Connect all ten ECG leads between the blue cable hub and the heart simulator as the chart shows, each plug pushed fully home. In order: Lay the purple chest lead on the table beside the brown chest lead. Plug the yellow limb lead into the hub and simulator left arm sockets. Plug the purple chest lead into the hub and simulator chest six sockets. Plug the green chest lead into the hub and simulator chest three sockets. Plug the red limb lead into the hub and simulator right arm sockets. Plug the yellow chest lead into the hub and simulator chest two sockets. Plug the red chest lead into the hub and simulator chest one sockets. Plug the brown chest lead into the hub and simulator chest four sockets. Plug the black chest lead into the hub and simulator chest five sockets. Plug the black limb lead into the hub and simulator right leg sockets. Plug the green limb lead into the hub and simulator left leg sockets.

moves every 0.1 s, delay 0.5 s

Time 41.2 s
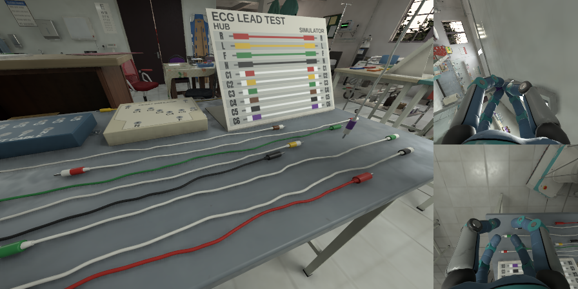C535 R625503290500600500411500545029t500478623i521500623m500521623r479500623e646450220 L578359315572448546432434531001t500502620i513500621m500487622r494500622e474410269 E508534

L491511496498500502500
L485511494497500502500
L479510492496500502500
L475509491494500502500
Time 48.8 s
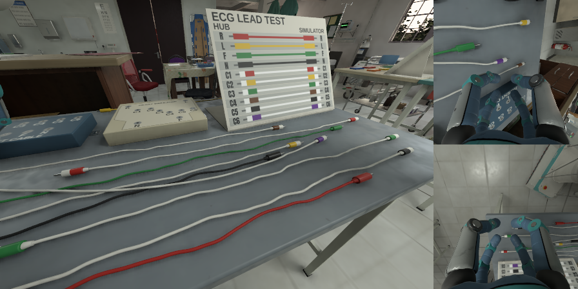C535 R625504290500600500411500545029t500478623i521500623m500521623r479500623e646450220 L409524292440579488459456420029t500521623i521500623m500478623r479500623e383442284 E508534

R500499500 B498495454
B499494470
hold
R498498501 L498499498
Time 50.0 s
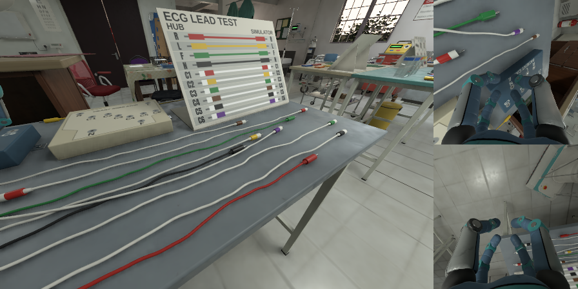C535 R625504290500600500411500545029t500478623i521500623m500521623r479500623e646450220 L409524292440579488459456420029t500521623i521500623m500478623r479500623e383442284 E508534

L491493528500497500500
L488490538500496500500
L487489543500495500500
R500499500 L486490549501495500500
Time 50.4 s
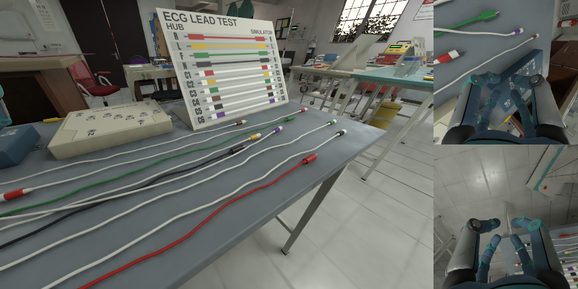C535 R625503290500600500411500545029t500478623i521500623m500521623r479500623e646450220 L409524292440579488459456420029t500521623i521500623m500478623r479500623e383442284 E508534

L485492552501495500500
L484496555500495500500e518505517
L485500555500495501500
L486506555501496501500
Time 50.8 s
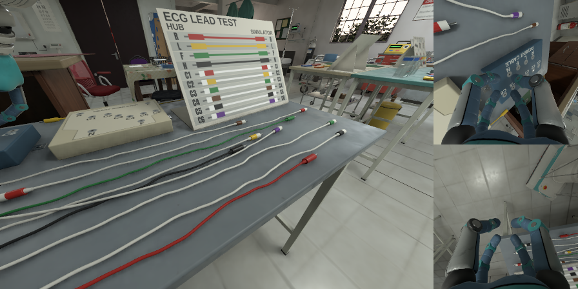C535 R625503290500600500411500545029t500478623i521500623m500521623r479500623e646450221 L406521305440579485463456418029t500521623i521500623m500478623r479500623e383442284 E508534

L487511552501496500500
L487516546
L487520540501499500500
L488522530
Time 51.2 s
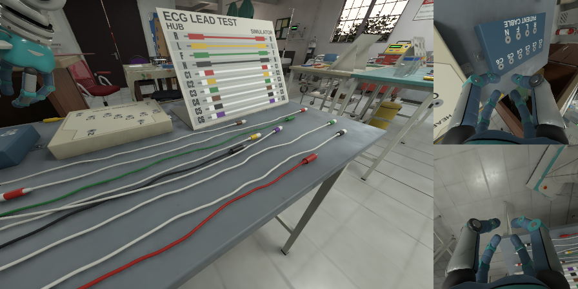C535 R625503290500600500411500545029t500478623i521500623m500521623r479500623e646450220 L400519328442579480469456416029t500521623i521500623m500478623r479500623e387443288 E508534

L489522521501500501500
L493513510
L498504503
hold
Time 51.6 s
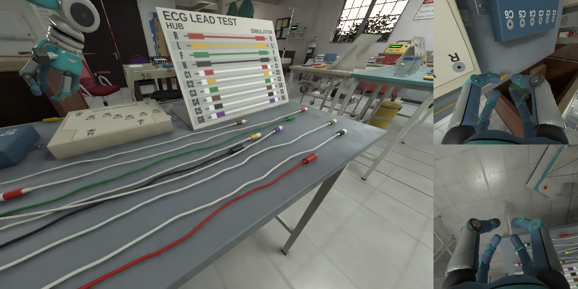C535 R625503290500600500411500545029t500478623i521500623m500521623r479500623e646450220 L395525349443579477474456414029t500521623i521500623m500478623r479500623e399453298 E508534

hold
L484507489500499500500
L471515480500497500500e477498490
L473516481
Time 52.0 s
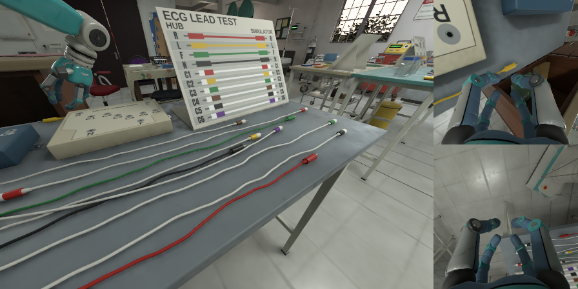C535 R625503290500600500411500545029t500478623i521500623m500521623r479500623e646450220 L391532357443579477475456414029t500521623i521500623m500478623r479500623e407465303 E508534

L485512489
L494509494
L497504498t500496500i496500500m500504500r504500500
L499503500t500495500m500505500r505500500
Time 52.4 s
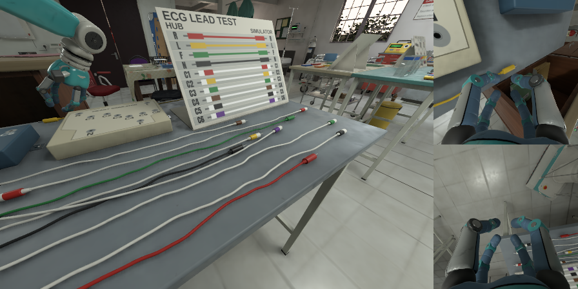C535 R625504290499600500411500545029t500478623i521500623m500521623r479500623e646450220 L387535355443579476476456413029t500521623i521500623m500478623r479500623e405465303 E508534

L502504500t500495500i496500500r505500500
Lt500495500i496500501m500504501r505500500
Lt500495500i502500501m500498501r505500500
L500502499t500495500r505500500
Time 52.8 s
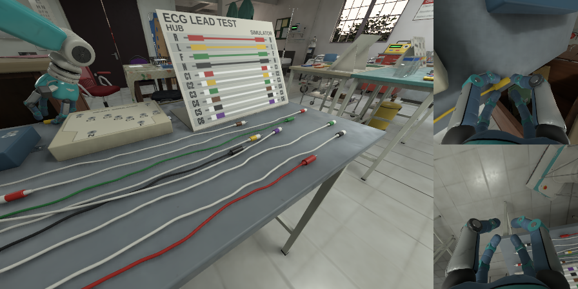C535 R625504290499600500411500545029t500478623i521500623m500521623r479500623e646450220 L381542351443579476477456413028t500521623i521500623m500479623r479500623e399466300 E508534

Lt500495500r506500500
L500503499t500495500r506500500
Lt500495500r506500500
Lt500495499r506500499
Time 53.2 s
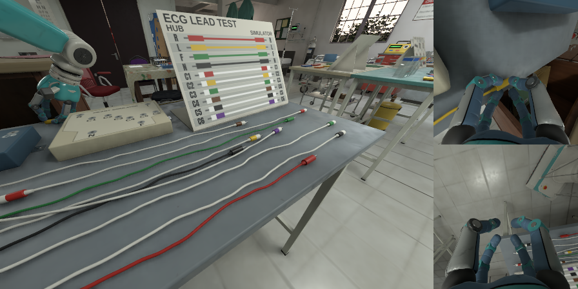C535 R625504290500600500411500545029t500478623i521500623m500521623r479500623e646450221 L381542351443579476477457413016t500515623i515500623m500485623r484500623e400467301 E508534

Lt500499499i501500501m500499501r504500499
Lt500488492i485500492m500515492r518500488
L500504499t500477483i471500480m500529480r531500473
L500503499t500471475i464500468m500536468r537500460
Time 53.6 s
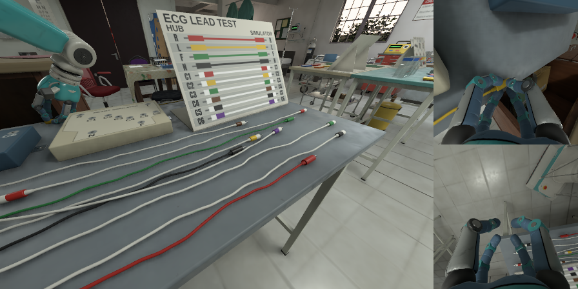C535 R625504290500600500411500545029t500478623i521500623m500521623r479500623e646450221 L381542351443579476477457413010t500509623i515500622m500485622r491500624e400468301 E508534

Lt500472476i465500469m500534470
Lm500534470r535500462
Lt500474478r535500463
L501503499
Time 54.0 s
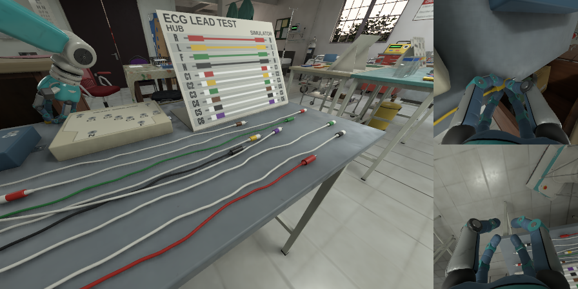C535 R625504290500600500411500545029t500478623i521500623m500521623r479500623e646450221 L381543351443579476477457413007t500507623i514500621m500486621r494500623e400468301 E508534

L501497499
L502490499
L504476498
L508463496t500479484i471500478m500528478r530500473
L512461495t500482487i474500482m500525482r527500477e496473495
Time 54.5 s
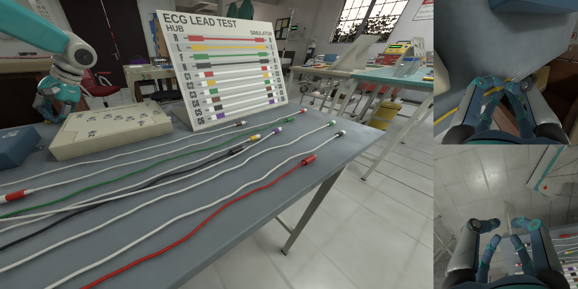C535 R625504290500600500411500545029t500478623i521500623m500521623r479500623e646450221 L381542351443578476477456413003t500505621i513500621m500488621r495500622e400468301 E508534

L513466495e499476496
L509479496
L503491498
hold
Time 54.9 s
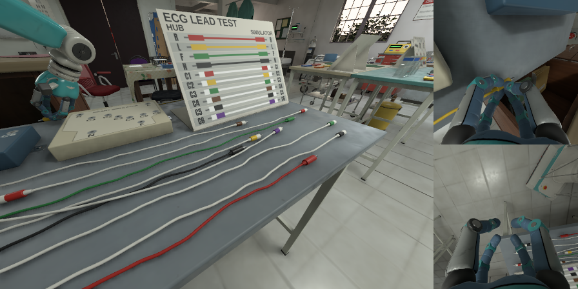C535 R625504290500600499411500545029t500478623i521500623m500521623r479500623e646450220 L382538351443579476477456413003t500504621i513500621m500488621r495500622e399464300 E508534

hold
L501498499
hold
L500497499
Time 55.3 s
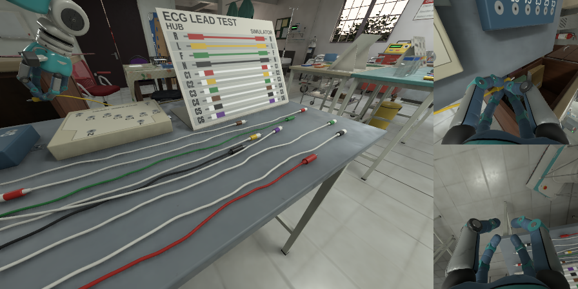C535 R625504290500600500411500545029t500478623i521500623m500521623r479500623e646450220 L387524349443579476477457413003t500505621i513500621m500488621r495500622e397454298 E508534

L501490499501502502500
L503480498502504505500
L505468497503505509500
L506458497503507512500
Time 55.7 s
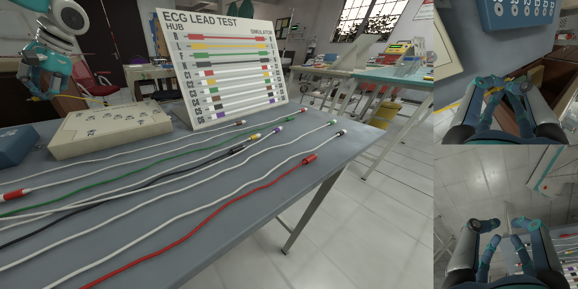C535 R625504290500600500411500545029t500478623i521500623m500521623r479500623e646450220 L387524349443579476477456413003t500505621i513500621m500488621r495500622e397454298 E508534

L507450497504508515500
L508445497504509517500e506470492
L509443497504510518500e508469491
L510443498504510518500t500480485i472500480m500527480r529500475e509472492
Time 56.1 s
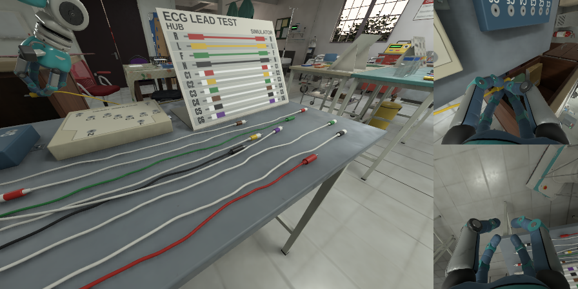C535 R625504290500600500411500545029t500478623i521500623m500521623r479500623e646450220 L387521349440577478476457413003t500505621i513500621m500488621r495500622e397452297 E508534

L509443499505510518500t500482487i474500482m500525482r527500477e508474491
L508443500505510518500t500480485i472500480m500527480r529500475e508476491
L508443500504510519500t500482487i474500482m500525482r527500477e508477490
L509442500504510519500e509477490
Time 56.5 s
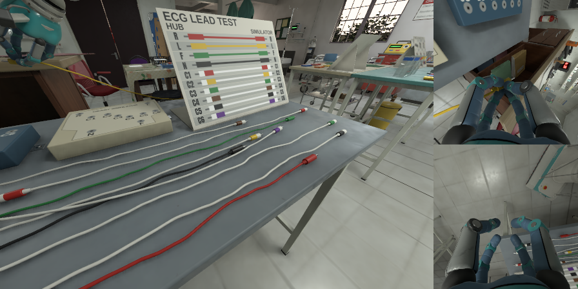C535 R625504290500600500411500545029t500478623i521500623m500521623r479500623e646450220 L390500348423563491475457413003t500505621i513500621m500488621r495500622e398440294 E508534

L509443500505510519500e508478488
L508442501505510519500e507478487
L508443501505510518500e506479486
L509443501505510517500e505479484
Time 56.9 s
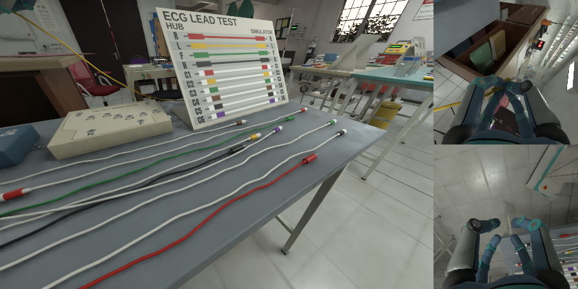C535 R625503290500600500411500545029t500478623i521500623m500521623r479500623e646450221 L393476348409541508473456414003t500505621i513500621m500488621r495500622e401428290 E508534

L509443501504510517500e503480483
L509442501504510517500e502481482
L509444501505511516500e501482480
L509444501505511515500e495488482
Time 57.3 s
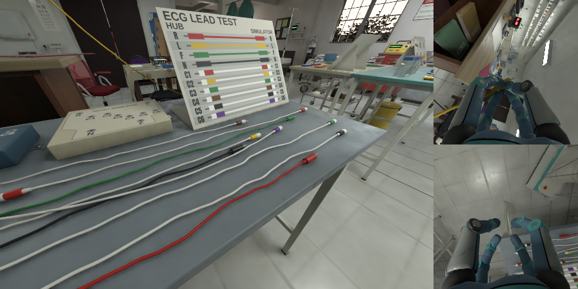C535 R625504290500600500411500545029t500478623i521500623m500521623r479500623e646450221 L397451349404513524473455415003t500505621i513500621m500488621r495500622e404419285 E508534

L509442502504511514500e487496486
L509443502504510514500t500480485i472500480m500527480r529500475e482502489
L509444502504510513500t500478483i469500476m500530476r531500471e481506492
L510442502504511512500t500476480i467500472m500533472r534500466e481507494
